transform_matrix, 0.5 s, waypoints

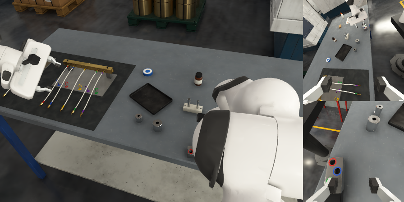R 562 -314 56, -5 71 -71, 100 8 0, 58. L 548 229 311, 21 -81 -55, -92 3 -40, 80. Camera -16 -275 824, 68 18 -71, 20 -98 -6
right matrix: -0.056 0.997 -0.053 0.562 0.704 0.077 0.706 -0.314 0.708 0.002 -0.706 0.056; gripper: 0.058
left matrix: -0.337 -0.917 0.213 0.548 -0.589 0.029 -0.808 0.229 0.735 -0.398 -0.549 0.311; gripper: 0.080

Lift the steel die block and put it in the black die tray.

right matrix: -0.064 0.996 -0.067 0.520 0.701 0.093 0.707 -0.361 0.710 -0.001 -0.704 0.057
left matrix: -0.337 -0.917 0.213 0.548 -0.589 0.028 -0.808 0.229 0.735 -0.398 -0.550 0.311
